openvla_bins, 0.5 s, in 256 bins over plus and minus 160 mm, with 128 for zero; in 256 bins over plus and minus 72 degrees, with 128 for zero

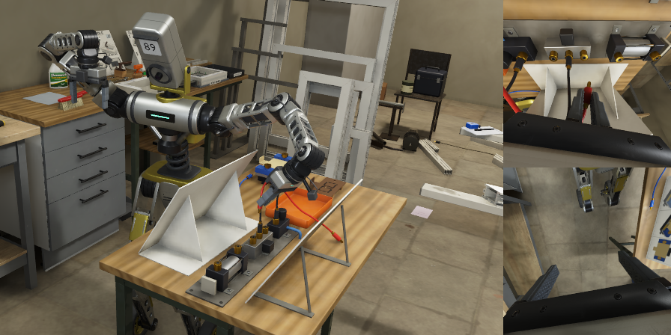R -547 -220 1790, -7 93 37, 94 19 -28, 110. L 35 101 1572, -63 63 45, -57 3 -82, 13. Base. Camera 865, 7 -93 -37

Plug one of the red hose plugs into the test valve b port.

128 128 128 128 128 128 255 117 177 149 154 99 114 0 128 128 128
